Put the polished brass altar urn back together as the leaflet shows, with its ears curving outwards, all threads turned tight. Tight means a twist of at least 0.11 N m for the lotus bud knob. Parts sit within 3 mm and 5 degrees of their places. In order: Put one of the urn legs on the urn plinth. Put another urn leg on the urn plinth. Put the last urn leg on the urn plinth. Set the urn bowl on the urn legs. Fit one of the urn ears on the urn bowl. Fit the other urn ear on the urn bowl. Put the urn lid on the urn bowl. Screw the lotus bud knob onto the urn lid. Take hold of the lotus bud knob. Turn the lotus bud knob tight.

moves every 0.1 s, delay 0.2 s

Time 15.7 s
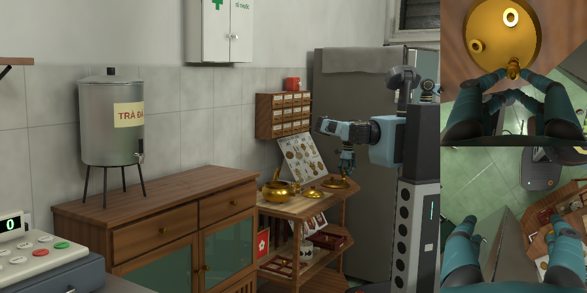C510 R773579872500600500407500464112t519434631i519566631m481566631r481434631e836560850 L683651909499600500578501562018t519516630i519482631m481494627r481505627e635576853

Lt500497499i500506498m500503499r500497499
Lt500501500i500499500m500499500r500501500
Lt500503500i500496500m500497500r500503500
Lt500505500i500495500m500493500r500507500
Lt500509500i500491500m500486502r500515502
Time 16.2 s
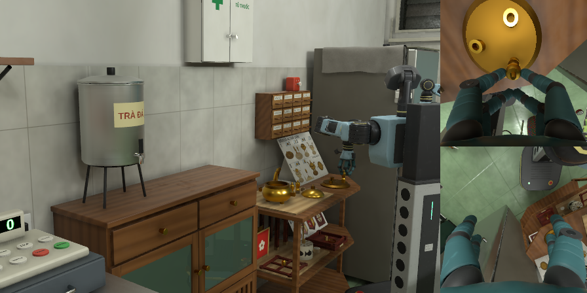C510 R773579872500600500407500464112t519434631i519566631m481566631r481434631e836560850 L683651909499600500578501562021t519518631i519480631m481493628r481506628e635576853

Li500495500m500486503r500515503
Lt500503500m500488503r500513503
hold
Lm500496501
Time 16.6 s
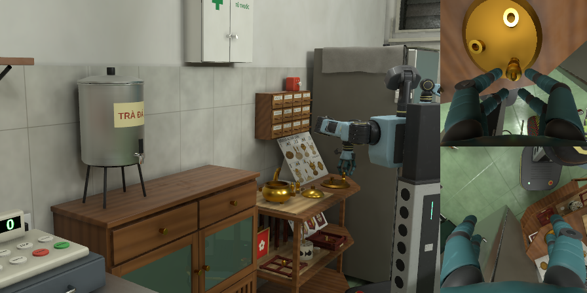C510 R773579873500600500407500464112t519434631i519566631m481566631r481434631e836560850 L683651909499600500578501562037t519527631i519473631m481480630r481520630e635577853

Lr500502500
hold
L500496499m500499500r500501500
L500485499
L497472497t500501500i500499500m500498500r500502500
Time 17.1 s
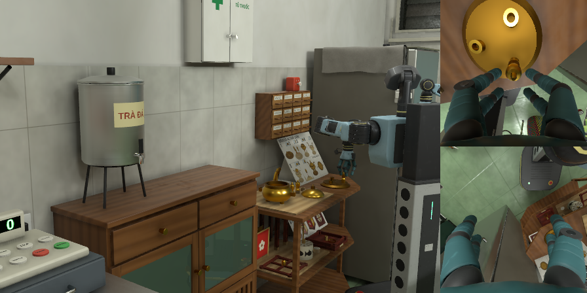C510 R773579873500600500407500464112t519434631i519566631m481566631r481434631e836560850 L683651909499600500578501562036t519526631i519474631m481475631r481525631e635576853

L488461491
L477456484
L465458475
L455463468
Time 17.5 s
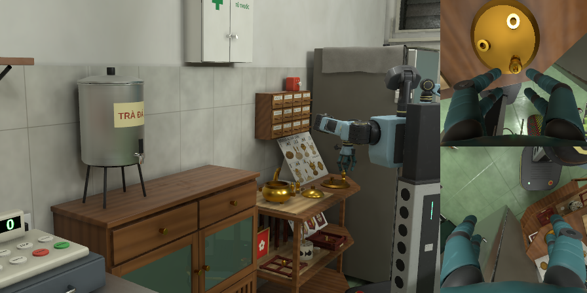C510 R773579873500600500407500464112t519434631i519566631m481566631r481434631e836560850 L680641907499600500579500562038t519527631i519473631m481473631r481527631e630571851

L448471464e453481462
L445478461
L443486459
L442493458
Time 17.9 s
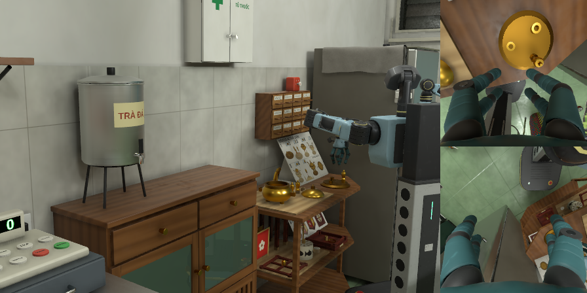C510 R773578872500600500407500464112t519434631i519566631m481566631r481434631e836561850 L665631897499600501578500562038t519527631i519473631m481473631r481527631e616565840

L441498458
L441502458
L441504458
L442507458
